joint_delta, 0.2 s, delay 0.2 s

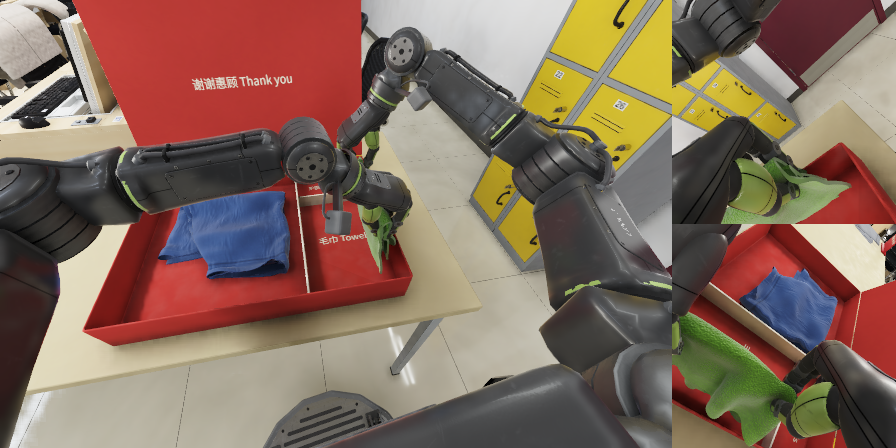R joints 83 40 -64 76 100 -92 -47, 532 -206 171, -2 -18 -98, 10 98 -18, 4, tips 16 41 123, 15 61 126, 4 59 125, -13 52 122, -27 54 109. L joints 93 5 -88 95 94 -47 -8, 367 -195 156, 7 -14 -99, 11 98 -14, 5, tips 14 -32 125, 22 -51 126, 5 -53 126, -12 -48 121, -27 -52 108. Torso joints 333. Base. Head -16 49. Camera 98 -23 519, 63 -18 -75, -28 -96 0

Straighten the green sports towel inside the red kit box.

R516521525478527468470496t504531483i505476490m500490495r500500500l500500500 L523452527443537460493495t506458479i497522489m500513493r501505498l500500500 B500500500
